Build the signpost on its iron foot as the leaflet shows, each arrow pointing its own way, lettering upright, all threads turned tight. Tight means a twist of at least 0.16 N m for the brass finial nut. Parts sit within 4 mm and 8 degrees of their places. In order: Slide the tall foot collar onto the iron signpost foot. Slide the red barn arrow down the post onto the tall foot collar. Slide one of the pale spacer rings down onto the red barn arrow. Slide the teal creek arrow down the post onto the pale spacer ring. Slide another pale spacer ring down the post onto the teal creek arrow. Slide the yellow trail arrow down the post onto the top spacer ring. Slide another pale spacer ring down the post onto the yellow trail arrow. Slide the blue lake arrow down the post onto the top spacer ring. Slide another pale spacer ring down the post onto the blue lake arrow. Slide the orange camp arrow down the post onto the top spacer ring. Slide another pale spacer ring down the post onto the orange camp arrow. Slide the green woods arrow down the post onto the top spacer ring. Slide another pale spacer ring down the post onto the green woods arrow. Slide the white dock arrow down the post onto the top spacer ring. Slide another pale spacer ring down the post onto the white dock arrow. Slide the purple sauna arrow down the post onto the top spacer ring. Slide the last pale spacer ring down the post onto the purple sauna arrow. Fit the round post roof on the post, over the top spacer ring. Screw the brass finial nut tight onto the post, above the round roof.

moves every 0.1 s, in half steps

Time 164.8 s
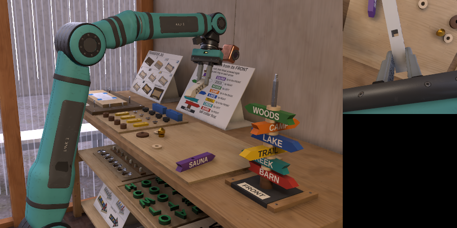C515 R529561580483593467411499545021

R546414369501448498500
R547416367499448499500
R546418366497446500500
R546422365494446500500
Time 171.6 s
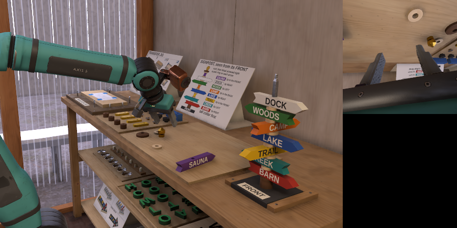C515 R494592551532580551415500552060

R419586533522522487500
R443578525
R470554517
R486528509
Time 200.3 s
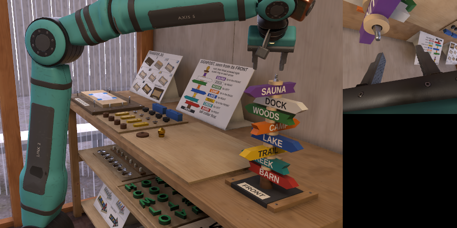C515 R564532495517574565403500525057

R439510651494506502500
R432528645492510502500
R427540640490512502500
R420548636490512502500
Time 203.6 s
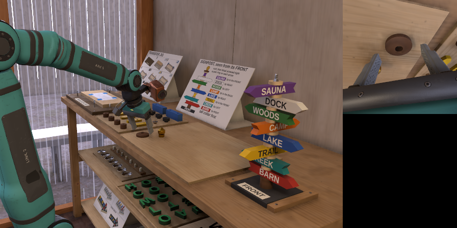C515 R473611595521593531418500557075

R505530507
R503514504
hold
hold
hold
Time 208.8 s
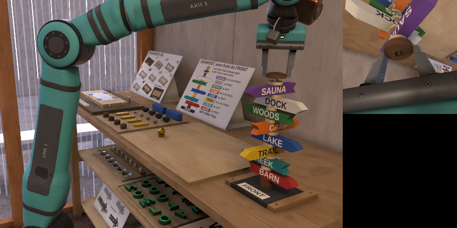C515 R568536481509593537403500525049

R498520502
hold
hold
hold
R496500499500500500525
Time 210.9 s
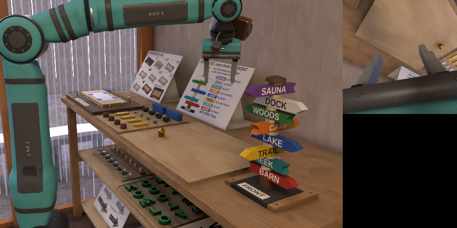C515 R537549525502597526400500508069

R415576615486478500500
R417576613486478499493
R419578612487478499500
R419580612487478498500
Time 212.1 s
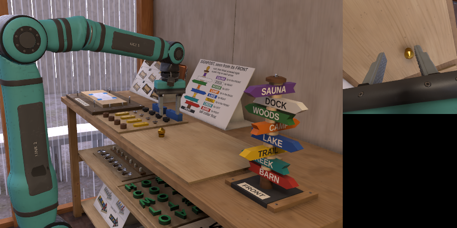C515 R498592582500600500404500473053

R455580573
R472560550
R485534527
hold
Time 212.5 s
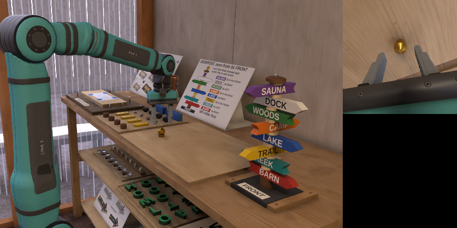C515 R492604592501600500404501471053

hold
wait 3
R501498498
R501500498
hold
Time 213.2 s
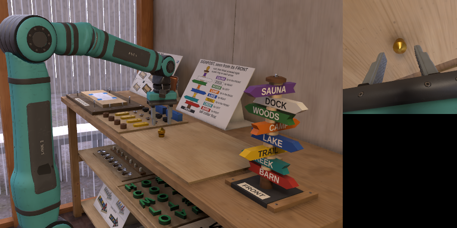C515 R491604592500600500404501472053

hold
hold
R501524498500504500500
R501548498500508500500
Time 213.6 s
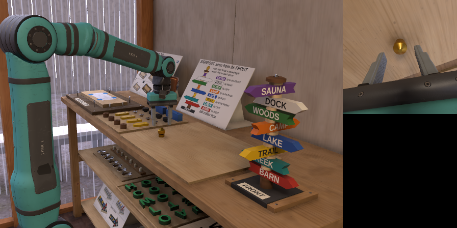C515 R492605592500600500404501472053

R501564498
R498558499500506500500
R499538498
hold
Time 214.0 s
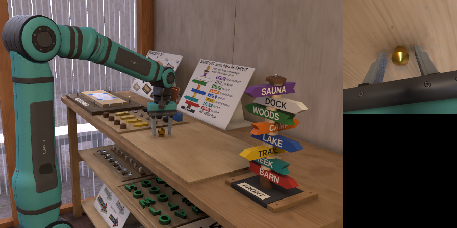C515 R492615592500600500403500476053

hold
hold
hold
R498498500500500500460
R498498500500500500460
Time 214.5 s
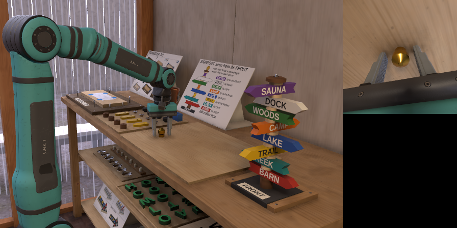C515 R492615592500600500403500476038

R498498500500500500460
R499498498500500500471
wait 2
R501482496
R505456489
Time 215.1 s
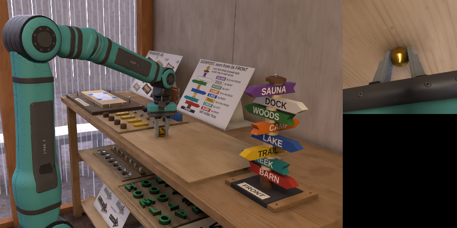C515 R492615592500600500403500476029

R516422475
R530392452500498500500
R546376431500494500500
R557374413500488500500
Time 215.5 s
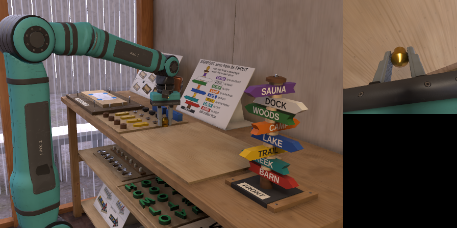C515 R496601586500600500403500475029

R564380400500482500500
R570388393498476500500
R573394388498474500500
R575398384498472499500
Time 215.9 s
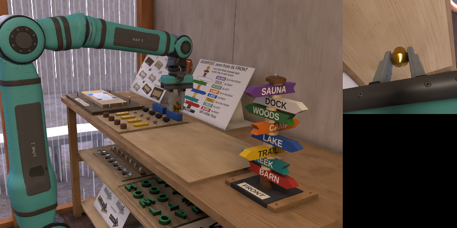C515 R505584572500600501406500465029

R577402382498470499500
R578404380498470499500
R579408379498470499500
R579410376498470499500
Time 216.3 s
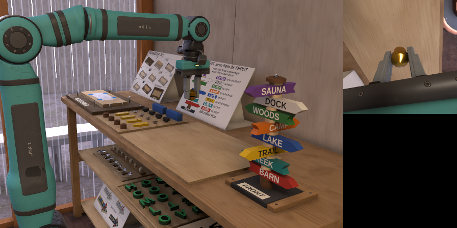C515 R518568553499600501413500450029

R581414375498470499500
R582416374498470499500
R583420373497470498500
R583422373497470498500
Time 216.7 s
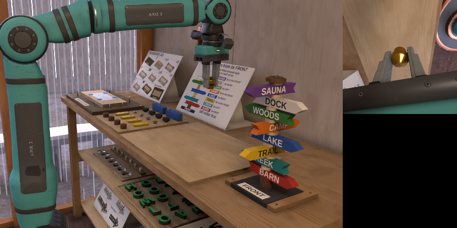C515 R533553530500600501424500435029

R584424373497470498500
R584426372498470499500
R586430370497472500500
R587434368497474500500
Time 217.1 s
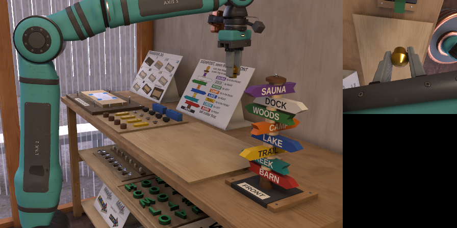C515 R547540510500600501436501423029

R586440368497478500500
R585448369497484500500
R578462378497490500500
R567480395497494500500
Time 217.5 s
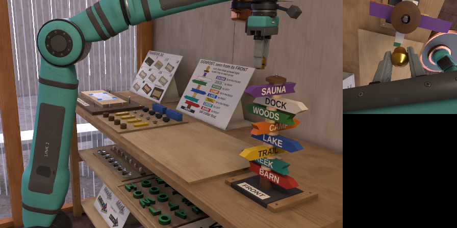C515 R560532491500600501444501417029

R547494424
R527500457
hold
hold
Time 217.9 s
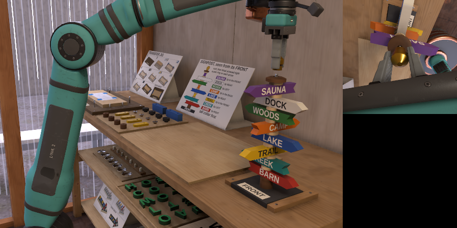C515 R568531479500600500446500416029

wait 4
R497496502
hold
hold
R496502500
R494508499
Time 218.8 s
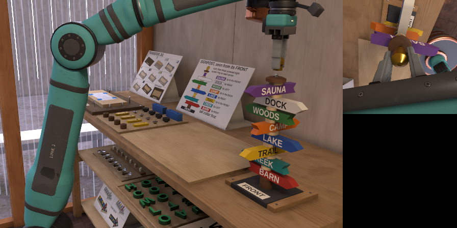C515 R568531479500600500446500416029

R494512499
R496512500
R496508500
R497506502
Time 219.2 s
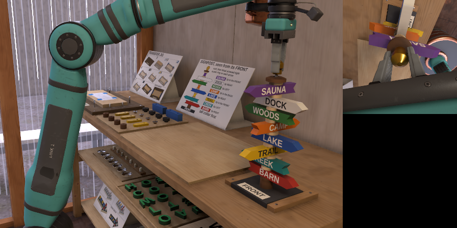C515 R568534479500600500446500416029

hold
hold
hold
R496500498502516499500
R496502498502538499500
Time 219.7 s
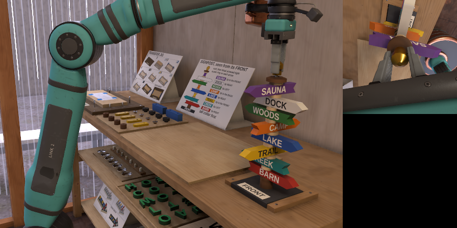C515 R568534479500600500445500416029

R496502498502574499500
R496502498502606499500
R496502498501628499500
R497502497501636498500
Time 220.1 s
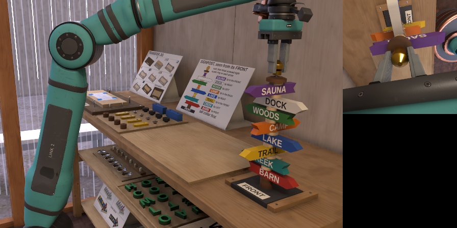C515 R568534479500600500416500445029

R496502498500638500500
R497502497500638500500
R496502498500638500500
R496502496500638500500
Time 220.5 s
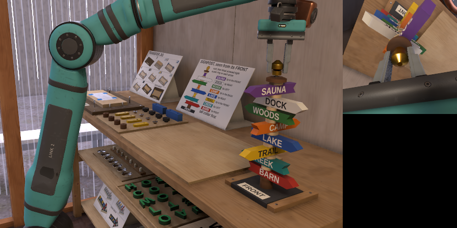C515 R568534479500600500402500520029

R497502497500640500500
R496502498500640500500
R497502497500640500500
R497502498499638502500
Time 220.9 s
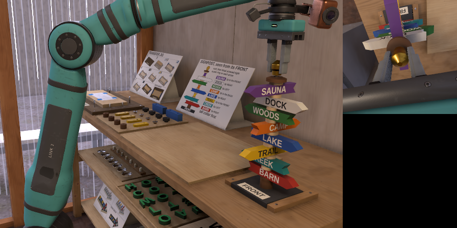C515 R567534479500600500454500589029

R497500496499638502500
R497500497500638502500
R496500498500640502500
R496500497500640502500
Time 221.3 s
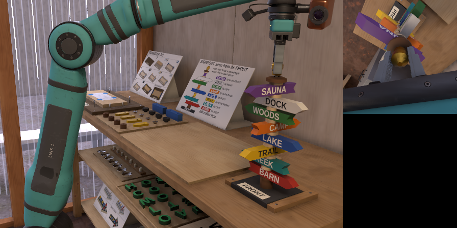C515 R567534479500600500521500598029

R497500497501640502500
R496500497501638502500
R497500497500638500500
R497500497500638500500
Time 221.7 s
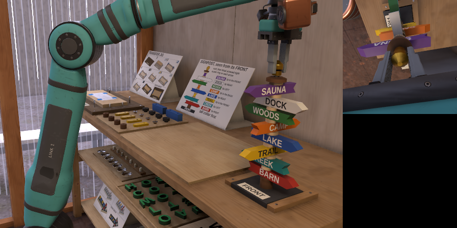C515 R567534479500600501589500546029

R497500496500640500500
R497500497499640502500
R497500496500640502500
R496500496500638502500
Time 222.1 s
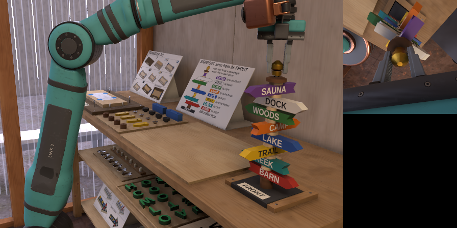C515 R568535479500600500595500469029

R497500497501638502500
R496500497501632502500
R496500495501596502500
R495500496
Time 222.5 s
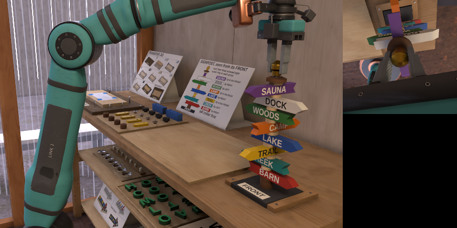C515 R568535479501600500550500413029

R495500497502518501500
hold
hold
hold
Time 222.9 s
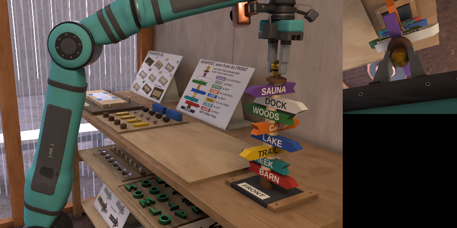C515 R568535479501600500543500410029

R496500498502500501517
hold
R496500498
hold
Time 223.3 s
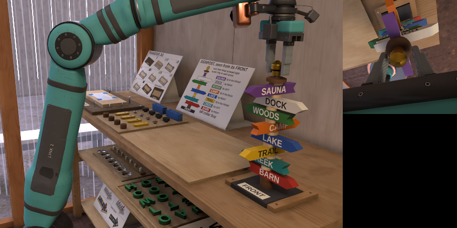C515 R567535478500600501543500410046

R497498501500478500500
R497496501500434500500
R497496501498392499500
R497496501498368499500
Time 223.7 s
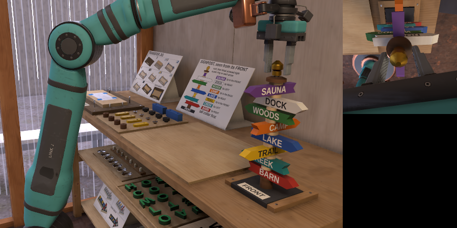C515 R568535479500600501573500432046

R497498500499362499500
R496498501499360498500
R496498500499360498500
R496498501500360498500
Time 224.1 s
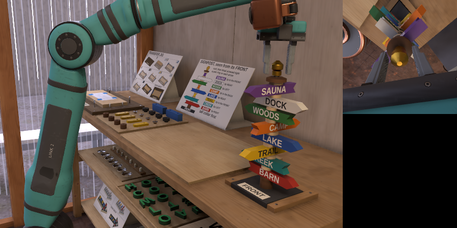C515 R567535479500600501600500505046

R496496500500360500500
R498498500498360500500
R497496501498360499500
R497498500500360497500
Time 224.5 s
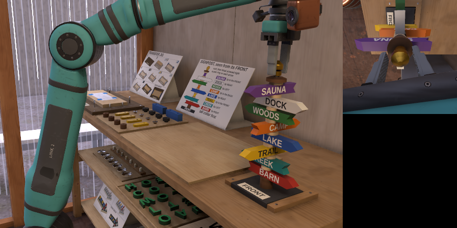C515 R568535479499600500573500569046

R496496501501360499500
R496498501502360499500
R496496500499360498500
R496498501500358498500
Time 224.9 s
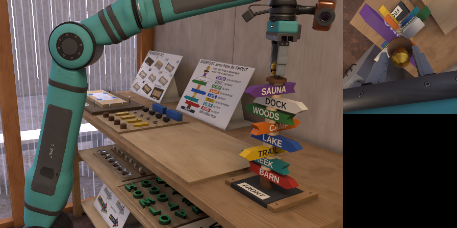C515 R567535479499600500491500600046

R496496500500358498500
R498498500500360498500
R498496499501360498500
R497496500501360498500
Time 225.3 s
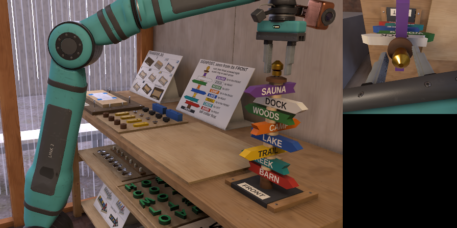C515 R568535478500600500428500570046

R496496501500360500500
R496498500500360500500
R498498501500360500500
R498498500500360500500
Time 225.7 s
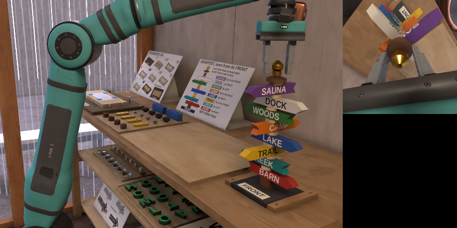C515 R567535479500600500400500496046

R498496500500360500500
R496496501500360500500
R496496500500384500500
R497498500500426500500
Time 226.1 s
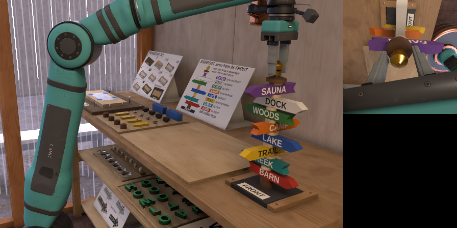C515 R567535479501600500437501423046

R497498500
hold
hold
hold
R496496501500500500460
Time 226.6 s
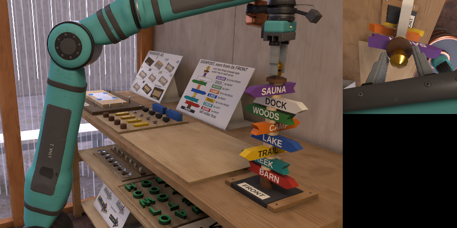C515 R568535479501600500443500418046

R496496501500500500460
R497498499500500500461
hold
R494498499500510500500
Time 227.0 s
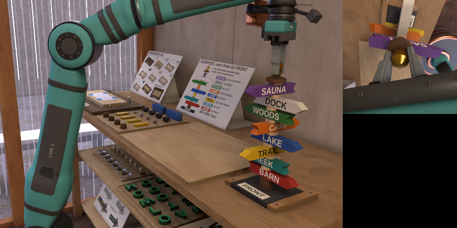C515 R568535479500600500443500418029

R494498499500526500500
R494500499500554500500
R494500499500588500500
R496500498500616500500
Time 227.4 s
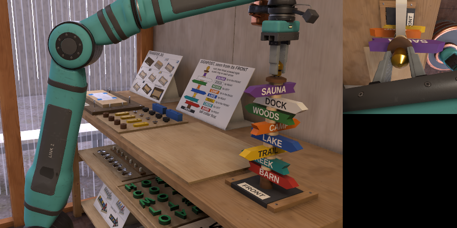C515 R568535479500600500430500429029

R496498499500632500500
R496498500500638500500
R496498499500638500500
R496498499500638500500
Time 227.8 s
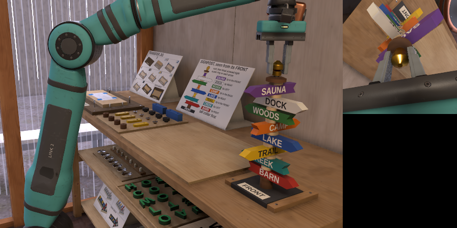C515 R568535479500600500400500504029

R496498498500638500500
R498498499500638500500
R497498499500638500500
R497498500501638502500
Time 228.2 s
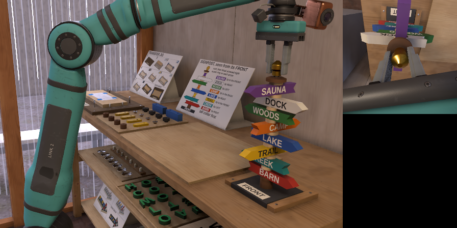C515 R567535479500600500432500573029

R499498499501638501500
R498498499502638501500
R498498499500638500500
R498498500500638500500
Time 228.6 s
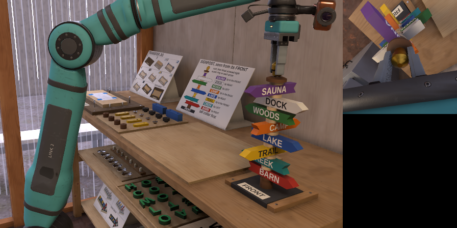C515 R567535479500600500493500600029

R498498500500638500500
R498498498500638500500
R497498499500638500500
R498498497500638500500
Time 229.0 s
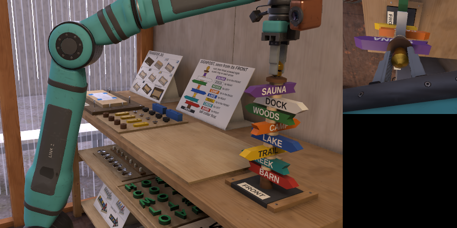C515 R567535479500600500566500575029

R497498497500638500500
R498498496500638500500
R497498497500638500500
R496498497500638500500
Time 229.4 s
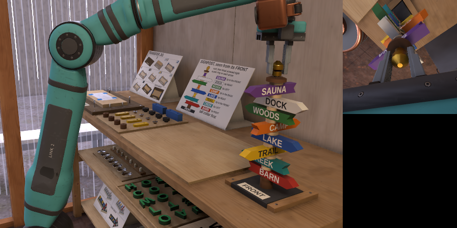C515 R568535479500600500600500497029

R496498496500638500500
R497498496500638500500
R496498495500638500500
R497498495500616500500
